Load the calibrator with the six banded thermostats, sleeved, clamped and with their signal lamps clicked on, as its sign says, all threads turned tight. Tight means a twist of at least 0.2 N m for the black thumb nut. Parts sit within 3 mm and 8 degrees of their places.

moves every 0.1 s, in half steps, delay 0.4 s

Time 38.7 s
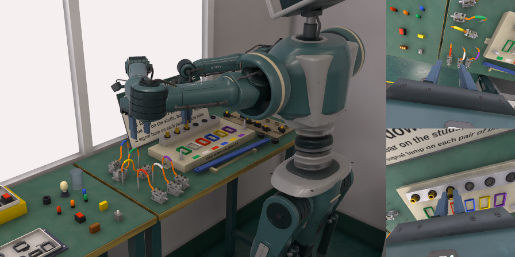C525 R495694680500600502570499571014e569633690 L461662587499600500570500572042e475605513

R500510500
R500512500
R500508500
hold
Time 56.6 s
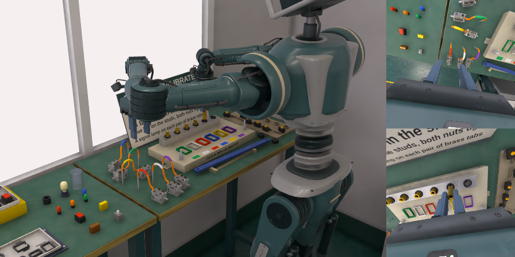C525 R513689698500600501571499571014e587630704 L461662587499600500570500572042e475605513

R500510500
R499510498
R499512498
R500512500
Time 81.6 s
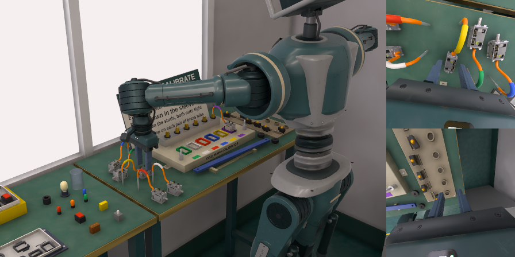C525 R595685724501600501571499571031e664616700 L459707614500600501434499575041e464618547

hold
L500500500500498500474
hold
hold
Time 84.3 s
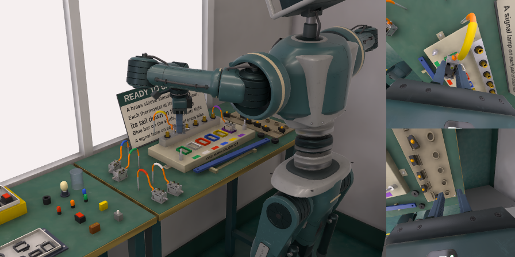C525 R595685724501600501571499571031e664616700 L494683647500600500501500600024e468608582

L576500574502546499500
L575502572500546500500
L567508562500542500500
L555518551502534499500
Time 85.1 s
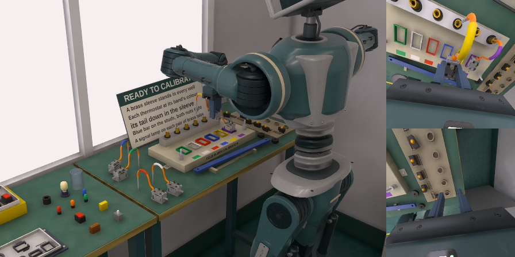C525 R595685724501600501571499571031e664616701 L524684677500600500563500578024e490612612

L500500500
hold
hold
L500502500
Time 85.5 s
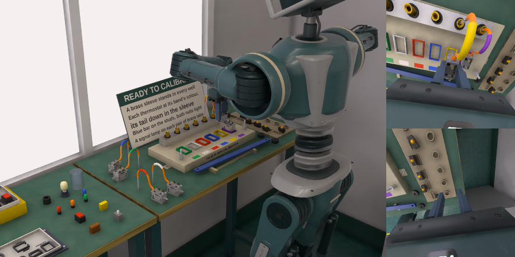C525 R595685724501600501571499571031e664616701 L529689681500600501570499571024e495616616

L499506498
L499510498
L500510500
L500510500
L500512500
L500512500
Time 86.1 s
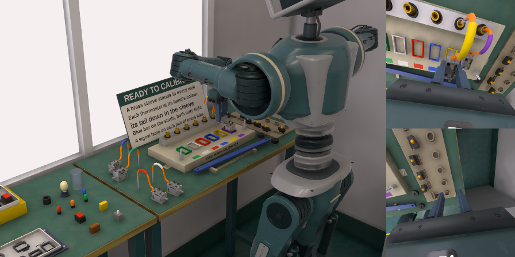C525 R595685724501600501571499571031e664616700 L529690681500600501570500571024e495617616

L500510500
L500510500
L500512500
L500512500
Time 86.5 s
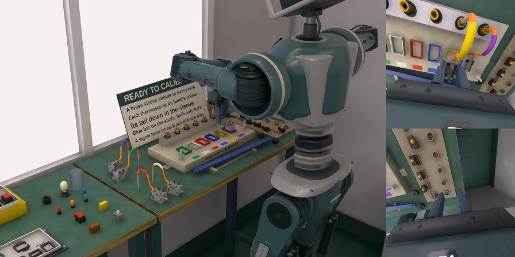C525 R595685724501600501571499571031e664616700 L529693681500600501570499571024e495618616

L500510500
L500510500
L500510500
L500512500
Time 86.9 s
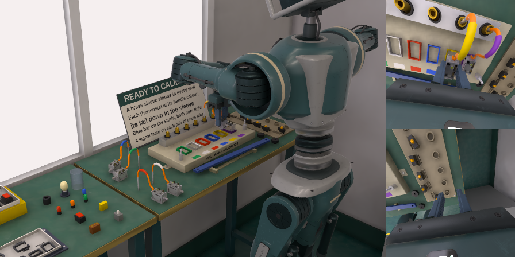C525 R595685724501600501571499571031e664616700 L529695681500600501570499571024e495619617

L500512500
L500510500
L500510500
L500510500
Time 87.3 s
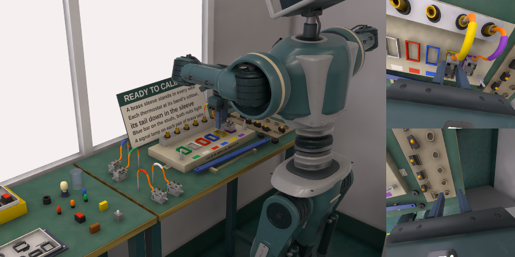C525 R595685724501600501571499571031e664616700 L529698681500600501570499571024e496621617

L500512500
L500512500
L500510500
L500508500
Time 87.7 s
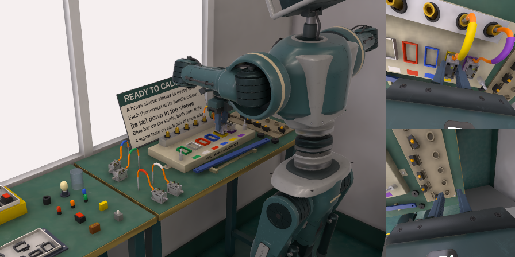C525 R595685724501600501571499571031e664616700 L529700681500600501570499571024e496623617

L500506500
hold
hold
L500502500500500500513
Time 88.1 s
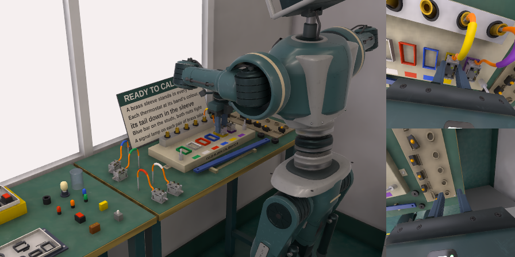C525 R595685724501600501571499571031e664616700 L529703681500600501570499571024e497624617

hold
hold
hold
hold
hold
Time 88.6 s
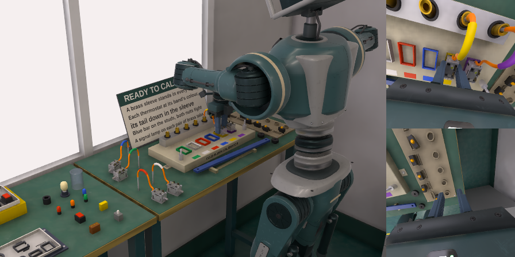C525 R595685724501600501571499571031e664616700 L529703681500600501570499571030e497624617

L500474500
L500446500500498500500
L497430499500494500500
L491428496497486499505
L474444484497462499500
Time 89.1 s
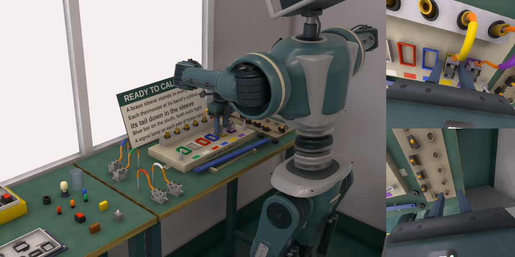C525 R595685724501600501571499571031e664616700 L529703681500600501570499571037e497623617

L458466474500436500500
L446486469500422500500
L445496467500418500500
L445502467500418500500e461488464
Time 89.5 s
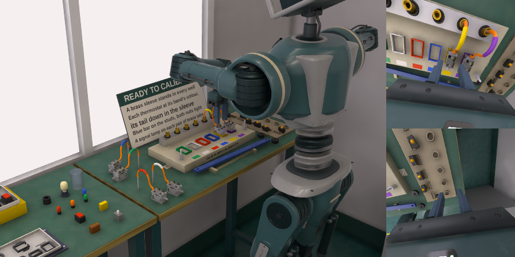C525 R595685724501600501571499571031e664616700 L527688680500600501563500577042e492615615

L445502467500418500500e464488460
L445500467500418500500e467492461
Re501498502 L445500467500418500500e469492462
L445500467500416500500
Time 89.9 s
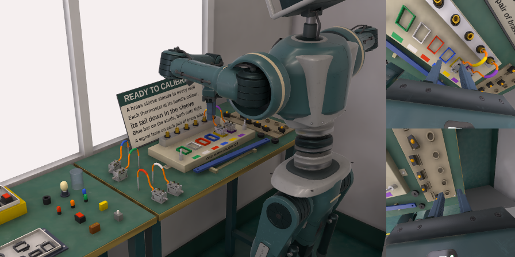C525 R595685724501600501571499571031e664616700 L516685673500600501510499599042e483612606

L445500467498416501500
L445500467498418501500
L445500467500418500500
L445500467500418500500
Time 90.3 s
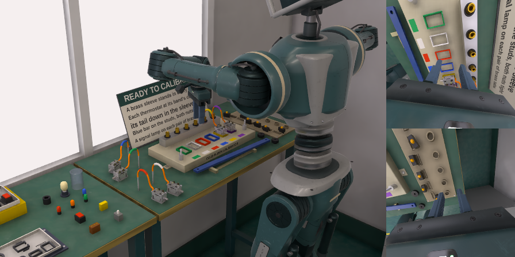C525 R595685724500600501571499571031e664615701 L504685666500600501450499586042e476610597

L448500468500418500500
L445500467500418500500
L445500467500418500500e485490461
L445500467500416500500
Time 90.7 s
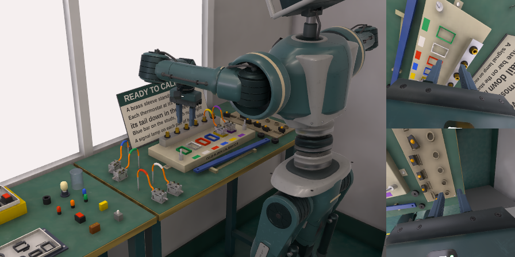C525 R595685724501600501571499571031e664615701 L492685659500600501408500540042e471609588

L446500469499418503500
L445500467498418501500
L445500467500418500500
L445500467500418500500
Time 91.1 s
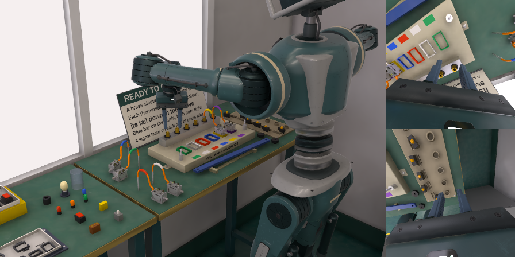C525 R595685724501600501571499571031e664616701 L480685652500600501403501478042e468608579

L445500467500418500500
L445500467500418500500e494492471
L446500469498418501500
L445500467498416501500
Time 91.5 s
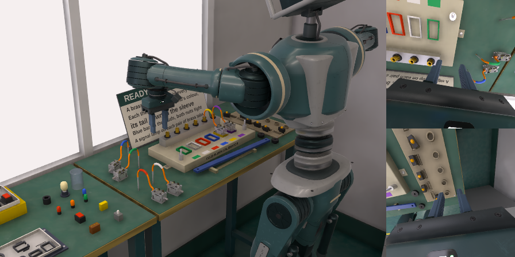C525 R595685724501600501571499571031e664615701 L468685644500600501434501425042e465608571

L447500466500418500500
L447500466501418502500
L445500467501418502500
L445500467500418500500
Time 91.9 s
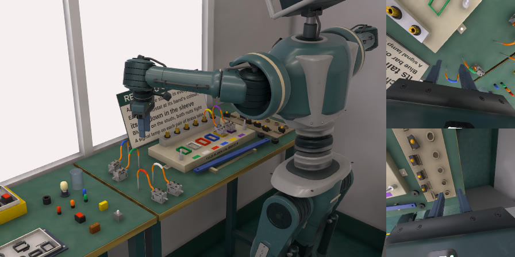C525 R595685724501600501571499571031e664615701 L456685637500600501491501400042e464607565

L448502468500420500500
L452504473498426501500
L459506476498438501500
L474516484500458500500
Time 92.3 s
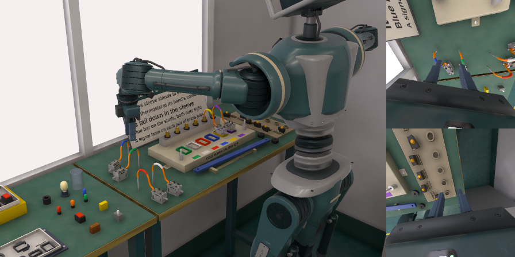C525 R595685724501600501571499571031e664615701 L444685630500600501552501415042e464608560

L486524489500478500500e500504504
L493516495500490500500
L498504501
hold
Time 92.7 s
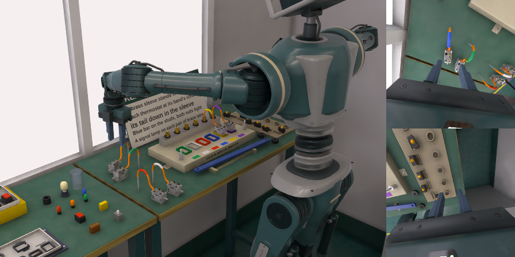C525 R595685724501600501571499571031e664615701 L434686624500600501587501451042e463609558

hold
hold
L499522503500502500500
L499546503501504502500
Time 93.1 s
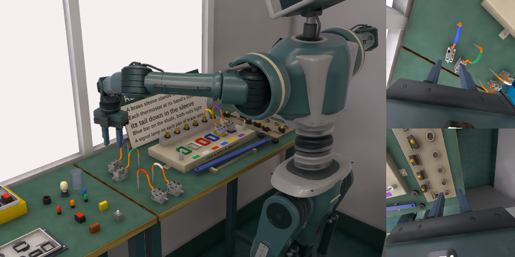C525 R595685724501600501571499571031e664616701 L433689623500600501591500458042e464609559

L499562503
L501564502
L500560500
L500552500
L500538500500500500500
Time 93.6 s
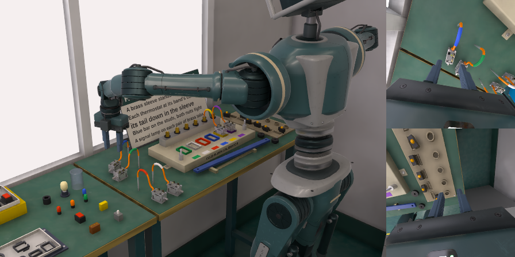C525 R595685724501600501571499571031e664616701 L432696624499600501590501456042e464614561

L500528500
L500514500
hold
hold
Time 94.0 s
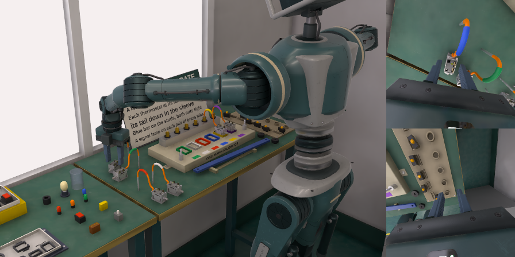C525 R595685724501600501571499571031e664615701 L432707624499600501590501456042e464619564

L500500500500500500473
hold
hold
hold
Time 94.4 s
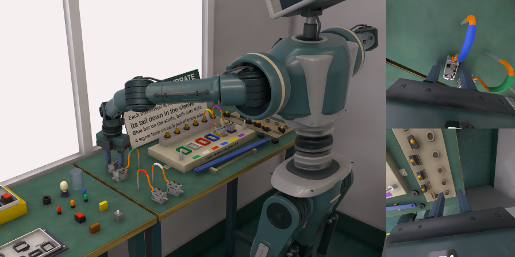C525 R595685724501600501571499571031e664616701 L432711624499600501590501456042e465621565

hold
hold
hold
hold
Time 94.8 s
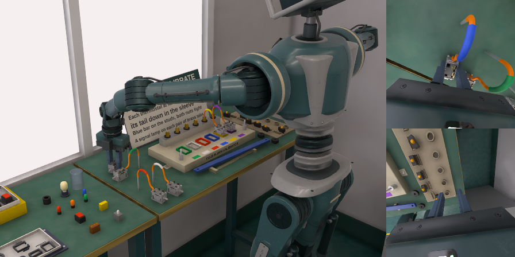C525 R595685724501600501571499571031e664616701 L432711624499600501590501456024e465621565

L500472500
L500444500
L501424502500504500500
L506420504500512500500
L515418508500526500500
L524426512499540498500
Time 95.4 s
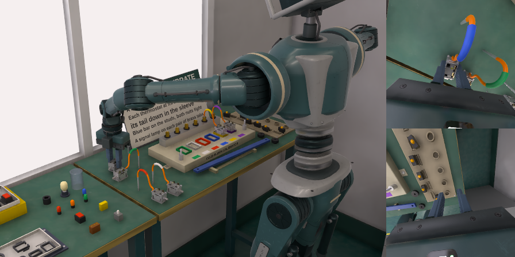C525 R595685724501600501571499571031e664615701 L432705624499600501590501456024e464618563

L538440521499560498500
L548460527500576500500e501476506
L550480528500582500500e501484515
L552494527500586500500
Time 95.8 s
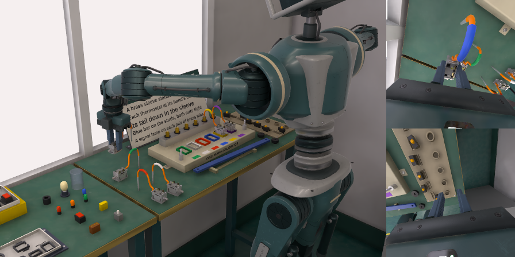C525 R595685724501600501571499571031e664616701 L436688626499600501580501440024e464609559

L552500527500586500500
L550500528499584498500
L550502528499584498500
L551500530500584500500
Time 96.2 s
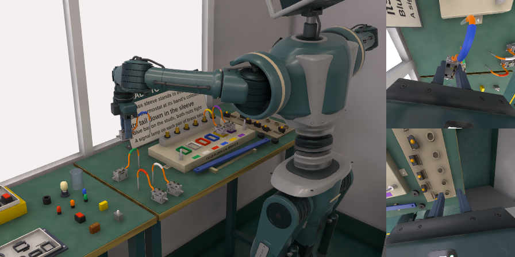C525 R595685724501600501571499571031e664615701 L447682631499600501530501405024e464606561

L550500528500584500500
L553500529500586500500
L552500527500584500500e506498529
L552500527500584500500e507492532
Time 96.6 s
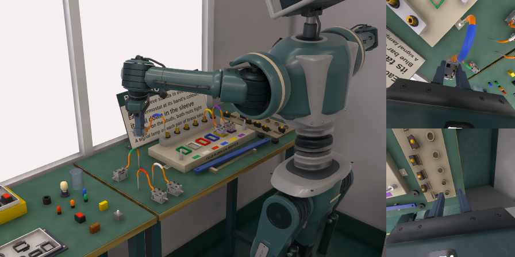C525 R595685724501600501571499571031e664615701 L456683637500600501475501403024e464607564

L550498528499586498500e508496534
L550498528499586498500
L550500528500584500500
L553500529502584499500
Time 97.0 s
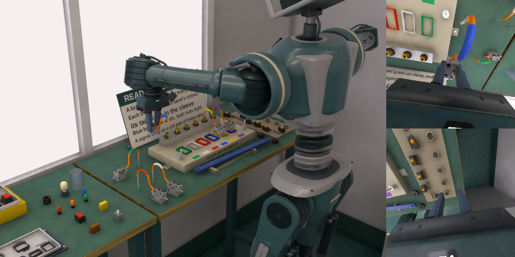C525 R595685724501600501571499571031e664615701 L469683644499600501417500444024e466606572

L552500527500584500500
L550500528500584500500
L551500530500586500500
L550500528500584500500
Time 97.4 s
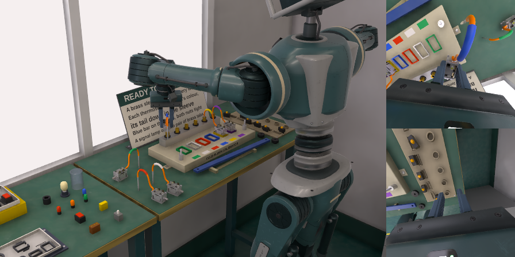C525 R595685724501600501571499571031e664615701 L481683650500600501400500506024e467607579

L549500527499584498500
L550498528499586498500
L550498528500584500500e522498538
L550500528500584500500e524494539
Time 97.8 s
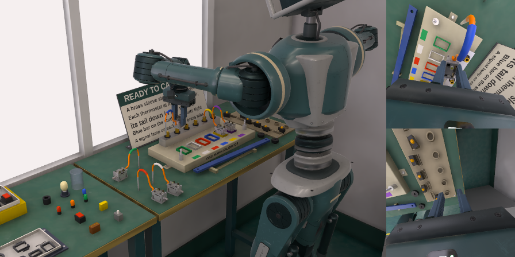C525 R595685724501600501571499571031e664615701 L492683656499600501424499565024e471608587

L552500527500586500500e525504541
L550498528500584500500e526504538
L550500528500584500500e526506538
Re499502498 L550502528500584500500e525508537
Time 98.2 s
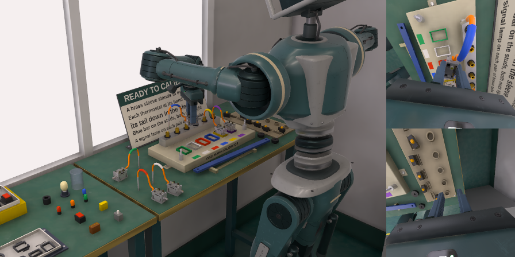C525 R595685724501600501571499571031e664616701 L503683663500600501479499598024e475609595

L547510526500576500500
L539522519500564500500
L522526513500540500500
L510530506500518500500
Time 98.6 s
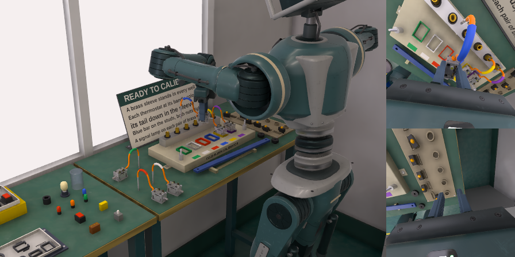C525 R595685724501600501571499571031e664616701 L513682668500600500535500594024e479610602

L504520503502506499500
hold
L499500498500500500500
hold
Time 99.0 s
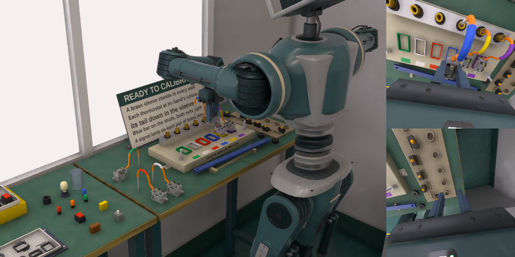C525 R595685724501600501571499571031e664616700 L520689672499600500569500572024e485614608

hold
L500500500
hold
hold
L500502500
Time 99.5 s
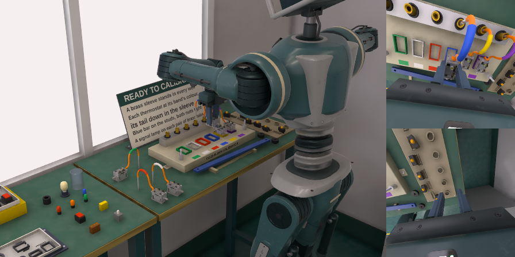C525 R595685724501600501571499571031e664616700 L520689672500600501570500572024e485614608

L500506500
L498510501
L498512501
L500512500
L502510499
L500510500
L500510500
